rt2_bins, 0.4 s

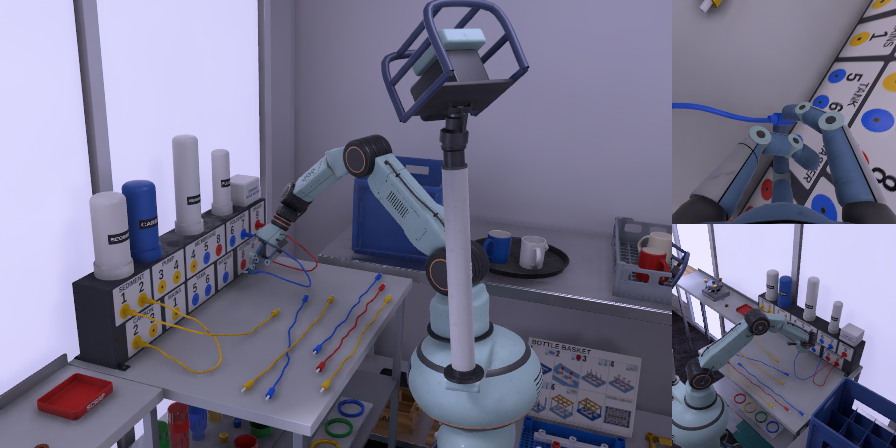R 605 -116 90, 33 48 -81, 90 11 43, 19, tips 0 28 102, 12 -1 144, -12 2 144. Base. Camera -283 1545 889, 33 -88 -33, -93 -36 2

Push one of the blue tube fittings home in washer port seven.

0 170 108 104 143 133 69 227 128 128 128 128 128 128 128 128 128 128 128 128
